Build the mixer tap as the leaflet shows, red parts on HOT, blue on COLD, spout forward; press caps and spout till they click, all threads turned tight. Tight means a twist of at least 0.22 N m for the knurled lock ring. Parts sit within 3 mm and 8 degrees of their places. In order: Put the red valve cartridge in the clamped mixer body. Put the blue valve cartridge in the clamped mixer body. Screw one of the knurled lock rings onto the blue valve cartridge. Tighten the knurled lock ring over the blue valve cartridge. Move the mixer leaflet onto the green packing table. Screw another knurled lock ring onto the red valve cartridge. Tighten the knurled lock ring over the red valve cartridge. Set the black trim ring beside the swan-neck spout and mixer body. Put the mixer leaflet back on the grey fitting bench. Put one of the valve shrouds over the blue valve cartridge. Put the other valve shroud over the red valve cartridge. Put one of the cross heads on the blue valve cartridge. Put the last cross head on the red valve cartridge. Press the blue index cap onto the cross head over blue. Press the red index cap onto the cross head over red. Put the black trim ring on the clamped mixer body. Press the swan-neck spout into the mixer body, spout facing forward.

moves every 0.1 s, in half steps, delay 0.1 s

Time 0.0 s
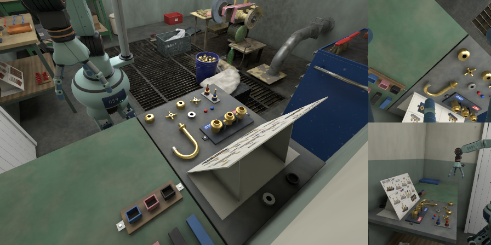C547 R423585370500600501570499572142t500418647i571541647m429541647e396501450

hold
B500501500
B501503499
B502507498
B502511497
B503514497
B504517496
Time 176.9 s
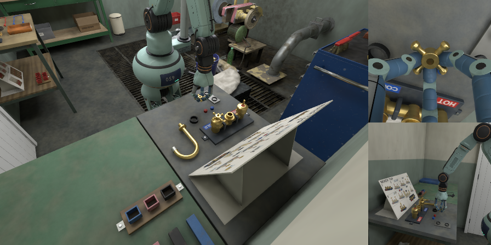C547 R525633418500600500587500549013t500482646i517510646m495503645e497499461

R600424458500472500500
R601434457500474500500
R609444454502474499500i490493495
R609460454501474497500
R595486458499478498500
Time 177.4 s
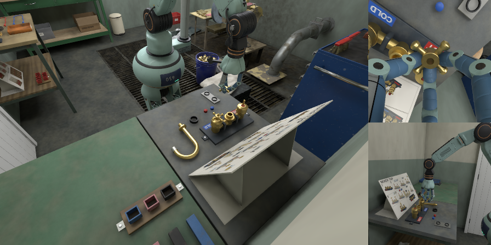C547 R552613407500600500572500569012t500482646i517510646m496503645e504502462

R578510468499482498500
R546532480
R520540491
R505528498
hold
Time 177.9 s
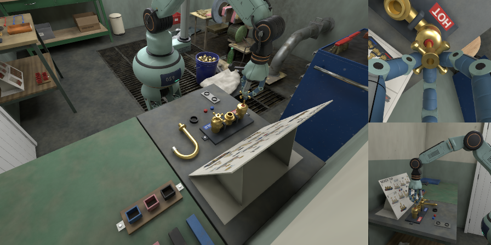C547 R569616400500600501563499578012t500482646i516510646m496503645e514514455

R500500500
hold
hold
R503504497501500506500t500508496m506497496
R505506496500500515500
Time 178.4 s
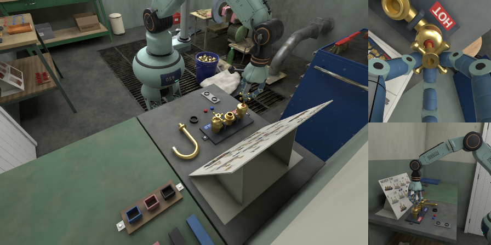C547 R570617400500600500563500578012t500482646i516510646m496503645e515514455

R507510497500500515500
R504510498
R500510500
R498510501
R500512500
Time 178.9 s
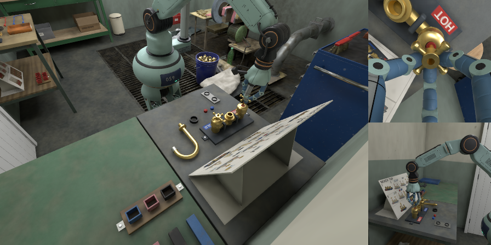C547 R570620399492600501563504578012t500483646i516511646m496503645e518519453

R500512500
R500512500i490492494m505497497
R500512500
R500512500
R500510500
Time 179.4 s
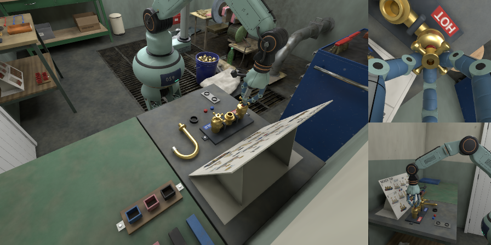C547 R570623399492600501562504578012t500482646i516510646m496503645e519520453

R500510500
R500510500
R500512500
R500512500
R502510499
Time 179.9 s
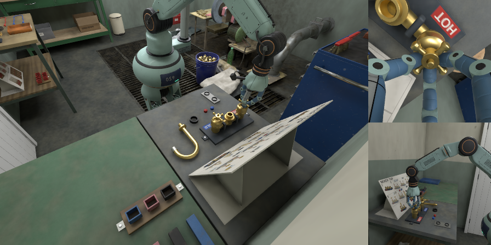C547 R570626399492600501562504578012t500482646i516510646m496503645e520521452

R500500500
hold
Ri491491495m505498498
hold
hold
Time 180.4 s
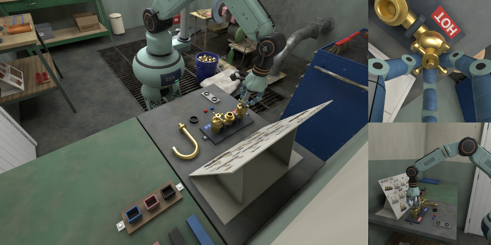C547 R570626399492600501562504578012t500482646i516510645m495503645e520521452

hold
Rt500507497i492493496
Rt500503499i497497498m502499499
Rt500499500i501500500m499500500
Rt500497500i502501500m497501500
Rt500495500i504502500m496503500
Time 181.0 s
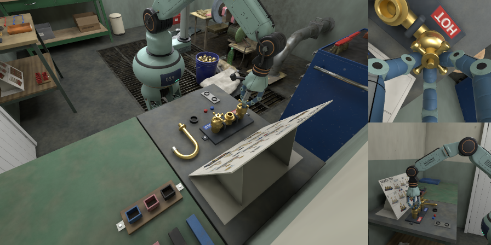C547 R570626399492600501562504578015t500481646i517511646m495503645e520521452

Rt500492500i507504500m484510500
Rt500494500i507503500m485509501
Rt500498500i502501500
R502498499t500503500i499498500m496502501
R500478500i497498501
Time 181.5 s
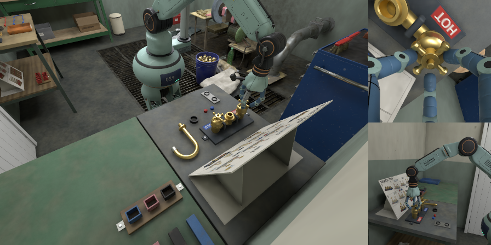C547 R570626399492600501562504578036t500474646i524514646m480512646e520522452

R496454502500504500500
R481442511499518498500i499499500m502498500
R464446523499532498500t500505498i494497497m507496497
R438472538498552496500t500501500i498499499m501499499
R413504551496570495500t500499501i500500501m498501501
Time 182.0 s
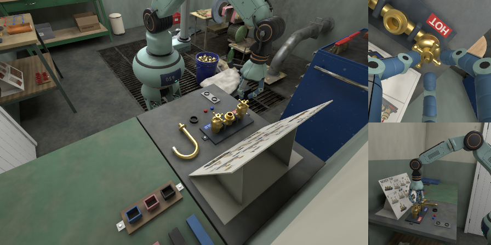C547 R565614403494600501575504566026t500479645i519511645m483510645e515513456

R402536556496578495500m496502502
R408560554498582495500
R425582544500578496500
R441596535500572496500
R463584521501548497500
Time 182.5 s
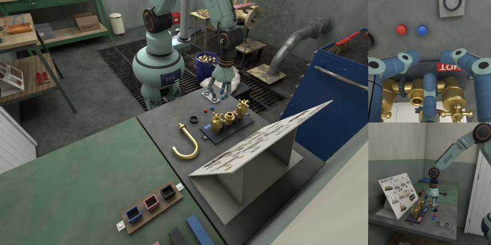C547 R541630416499600500600501498030t500477647i520512647m480511647e503502461

R484562509500522500500
R497536503
R501514502
hold
hold
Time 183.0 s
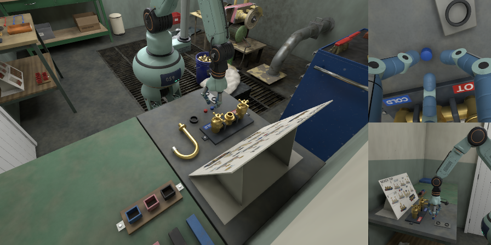C547 R538641418500600500598500481030t500477647i520512647m480511647e506507456

R495512498
R491526495
R494532496
R498530496t500505500i495497500m504497500
R500516500
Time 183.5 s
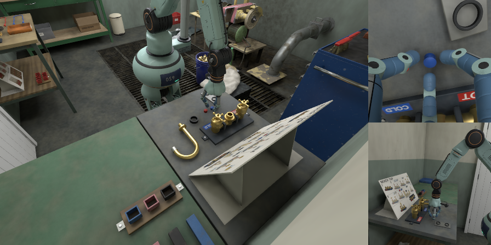C547 R537647418500600500598500482030t500477647i520512647m480511647e507509454

Rt500506500i495497500m505497500
R500500500t500505500i495497500m505498500
Rt500505500i495497500m505498500
Rt500506497i492495496m508496496
Rt500511494i485491491m515491491
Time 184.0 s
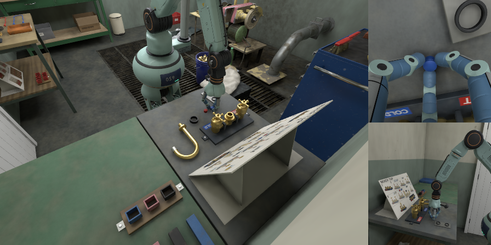C547 R537648418500600500598500481016t500485647i514508648m486508647e508511453

Rt500513493i482490489m517490489
Rt500512494i485492491m515491491
Rt500513493i484491490m516491490
hold
hold
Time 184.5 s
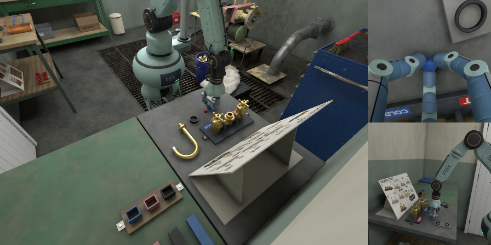C547 R537648418500600500598500481012t500486646i512507646m487507646e508511453

R500474496i483491490m517490490
R500446489500498500500t500513493i483491489m517490489
R498420470500490500500
R499406448500484500500
R498406426500480500500
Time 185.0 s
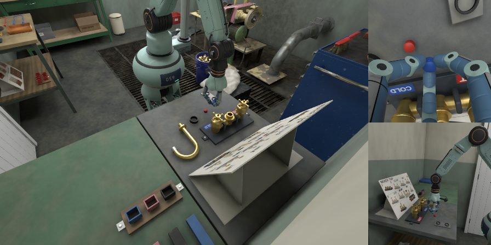C547 R537635413500600500599500486012t500486646i512507646m487507646e504505456

R497410409500478500500t500514493m518490489
R497424400500480500500
R498438396501480502500i483490490
R499464404501482502500
R500492421500486500500
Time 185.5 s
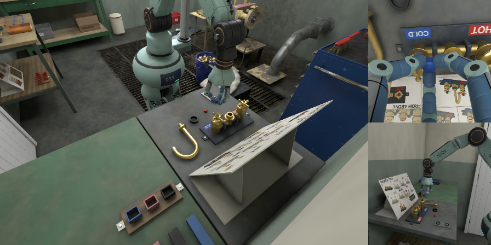C547 R536614387500600500600500505012t500486646i512507646m487507646e498505453

R500516450
R498530477
R501522493
hold
R500502500
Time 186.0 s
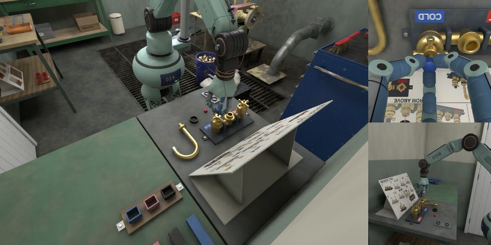C547 R537617378500600501599500510012t500486646i512507646m487507646e499513445

hold
hold
hold
R501500502
R501504502
R501506502
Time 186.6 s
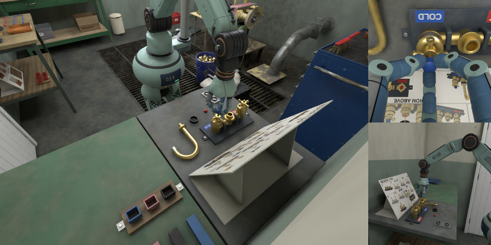C547 R537618378500600500600500510012t500486646i512507646m487507646e500513445

R500510500
R502510499
R500512500
R500512500
R500512500
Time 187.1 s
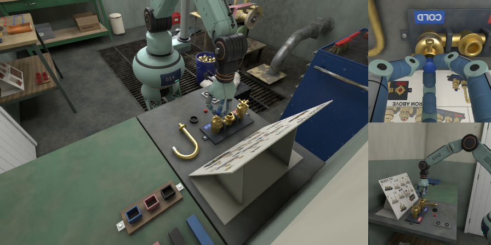C547 R537620378500600500600500510012t500486646i512507646m488507646e500514444

R500516500
R498512501
R498514501
R498518501
R500522500
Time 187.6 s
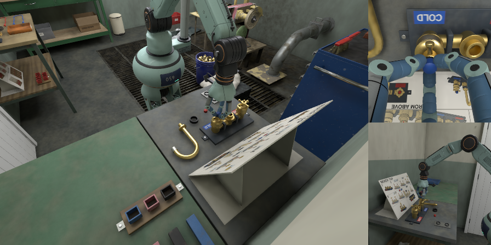C547 R537622378501600500600499510012t500487645i512507646m488507645e500515444

hold
R501502497500500500500i482489489m519490489
R500502500
hold
hold
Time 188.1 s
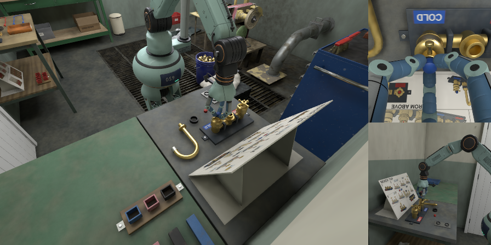C547 R537622378501600500600499510012t500487645i512507646m487507646e500515444

hold
hold
hold
Rt500513493i483490489m517490489
hold
R500500500
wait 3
Rt500512494m517491490
Rt500506497i492495496m508495496
Rt500499500i500500501m500500501
Rt500498500i502501500m498501500
Rt500496500i504502500m497502500
Rt500492500i508504499m493504499
Rt500491500i509505500m492505500
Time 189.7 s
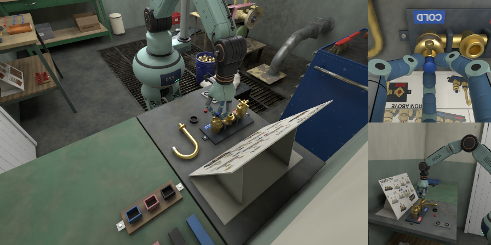C547 R537622378501600500600499510017t500484646i514508646m485508646e500514444

Rt500494501i506503501m495504501
Rt500499501i501501501m499501501
R499486503t500503499i496498499m504498499
R497466508t500507498i491495497m509495497
R495458524501500502500t500500501i500499500m501500500
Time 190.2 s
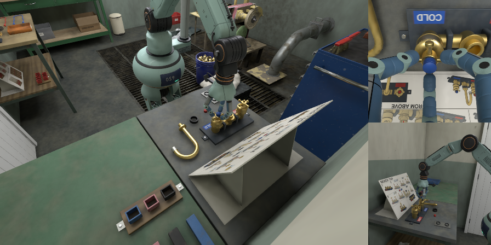C547 R537621378501600500600499510031t500477646i520512646m480512646e500514444

R490462546t500498501i502501501m498501501
R485484570
R480512594
R479542601500502500500
R480564598
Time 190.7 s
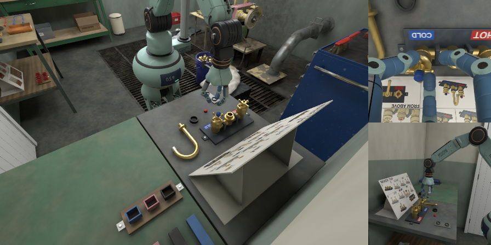C547 R533615393500600500600500510029t500477647i519511646m481511646e497503455

R484582582503502501500
R488594562
R492584536
R496562515
R498538505
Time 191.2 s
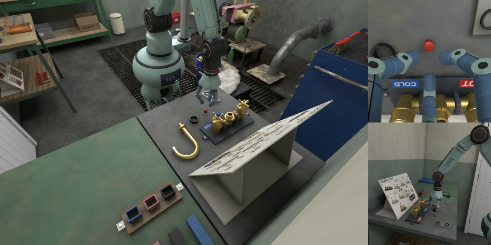C547 R529636413499600500600500508029t500477647i519511646m481511646e500504456

R501516502
hold
R500500500
hold
R497508499500502500500
R496522495
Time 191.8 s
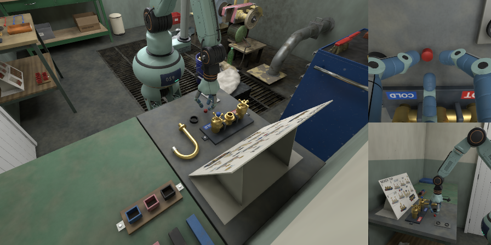C547 R529641413500600500600500509029t500477647i519511646m481511646e502506454

R496530495
R498530496t500501500i499500500m501500500
R499522498t500510500i496498500m504498500
hold
Rt500505500i496498500m504498500
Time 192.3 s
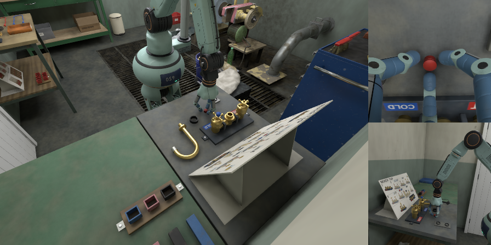C547 R528648413500600501600500508027t500479647i519511646m481511646e503510450

Rt500503500i496498500m504498500
Ri496498500m504498500
Rt500501500i500499500m501500500
Rt500507496i491495495m509495495
Rt500513493i484490490m516490490
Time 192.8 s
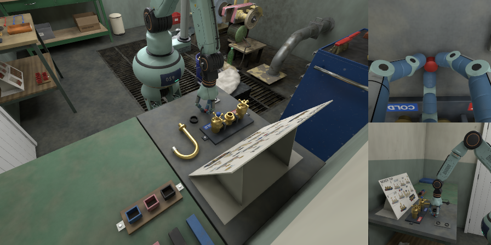C547 R528648413500600500600500508016t500486647i514508647m486509647e503510450

Rt500513493i483491490m517490490
Rm515491491
Ri484491490m516491490
hold
hold
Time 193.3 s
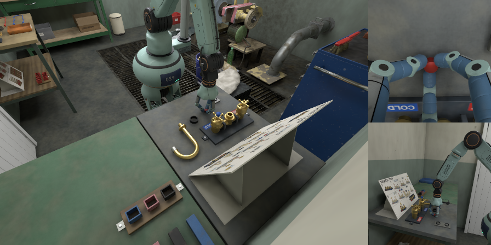C547 R528648413500600500600500508012t500488646i513507646m487507646e503510450

R502486499
R504466500
R515440495t500513493i483491490
R531418491
R550408484
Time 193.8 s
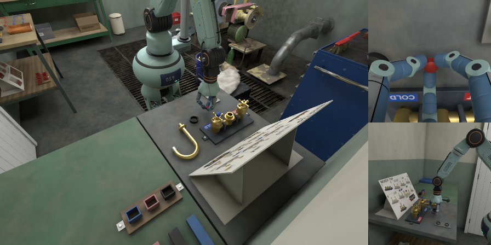C547 R530641412500600500600500508012t500488646i513507645m487507645e502507453

R564410481500498500500
R575416476
R582424472500498500500
R587436470
R591450468499498498500
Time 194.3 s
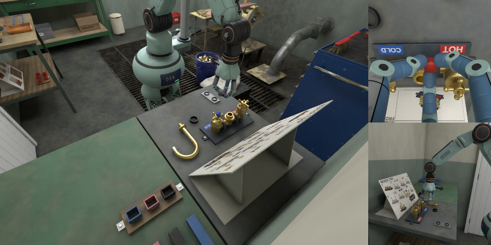C547 R548617407500600500600500509012t500488646i513507645m487507645e503502460

R578478474
R561508480500498500500
R537528486
R518538492
R505530498
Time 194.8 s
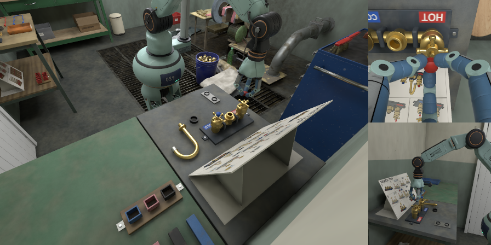C547 R566613400499600500599501510012t500488646i513507645m487507645e512511456

R502514499
R501504502499500498500
hold
hold
R499502498
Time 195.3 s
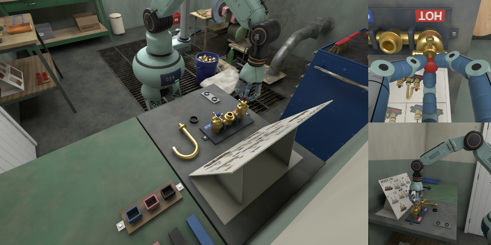C547 R567618400500600500599500510012t500488646i513507645m487507645e514513455

R499506498
R498510501
R498512501
R500512500
R500510500
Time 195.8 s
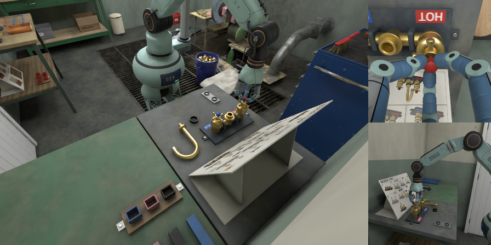C547 R567619400500600499599500510012t500488646i513507645m487507645e514513455

R500510500
R500512500
R500512500
R500514500
R500518500t500513493i482491490m517491490
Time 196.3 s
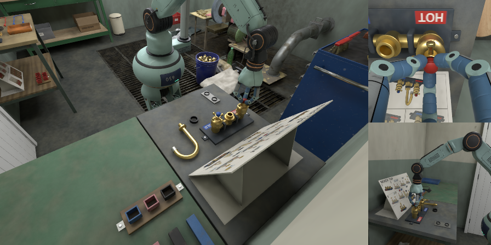C547 R567622400500600499599500510012t500488645i513507645m487507645e514514454

R500520500t500514492i482491489
R502524499i481490488m518490489
Rt500515492i481489488m519489488
R502502499t500516491i479488487m520488487
Rt500517490i478488486m521488486
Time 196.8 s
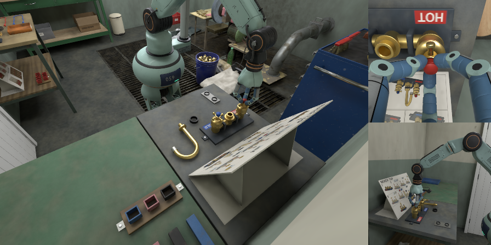C547 R567623400501600499599499510011t500488645i513507644m488507644e515515454

hold
hold
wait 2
R502500499
hold
hold
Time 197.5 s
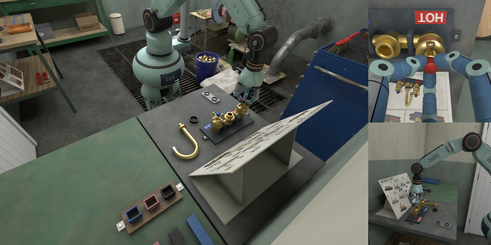C547 R567622400500600500599500510011t500488645i513507645m488507645e515515454

hold
R500500500
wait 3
Ri479488486m521488486
Rt500508496i489494494m510494494
Rt500499500i500500501m500500501
Rt500498500i502501500m498501500
Rt500496500i503502500m497502500
Rt500491500i507504500m493504500
Rt500490501i508505501m492505501
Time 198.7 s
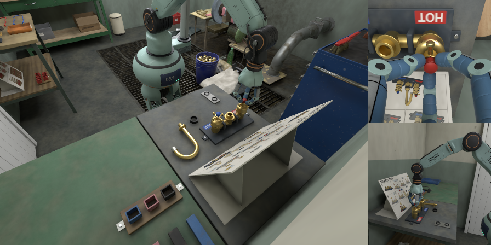C547 R567622400500600499599500510018t500484645i516508645m485508645e514514454

Rt500493501i505503501m495503501
Rt500497501
R497488499t500489501i509506501m490506501
R491468500t500489500
R471458500
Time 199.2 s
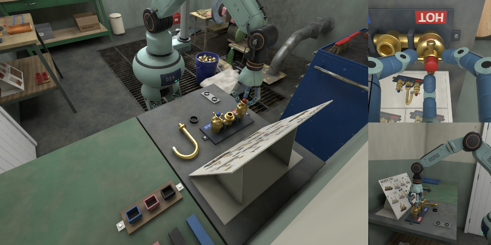C547 R567620400500600499599500510041t500471647i525514647m476514646e514514454

R443460499
R415476496
R392496493
R383518493
R386534494501498502500
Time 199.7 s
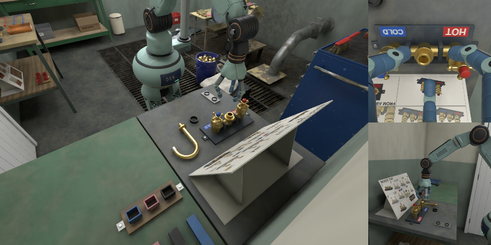C547 R546614399501600499599499510054t500465646i530518647m470518647e503504457

R392546493
R395560494
R411572496501500502500
R430582496
R453576497
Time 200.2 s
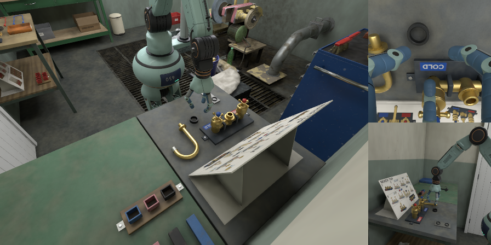C547 R518630397501600500599499511054t500465646i530518647m469518647e493503452

R479558498
R494536501
R498514501
hold
hold
